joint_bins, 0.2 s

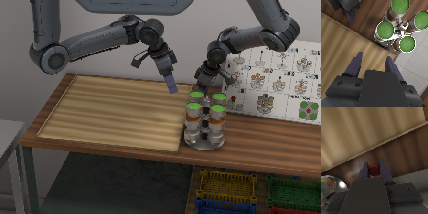R joints 13 36 -44 80 -49 -34 19, 384 -209 53, 10 24 -97, 93 -35 1, 30. L joints -2 8 -51 106 -54 -76 30, 220 -100 195, 8 -33 -94, -97 -23 0, 63. Torso joints 708. Base. Camera -1400 -122 1057, 86 3 -51, 4 -100 2

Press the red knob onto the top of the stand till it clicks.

119 145 135 166 109 122 147 58 128 128 128 128 128 128 128 171 128 128 128 128
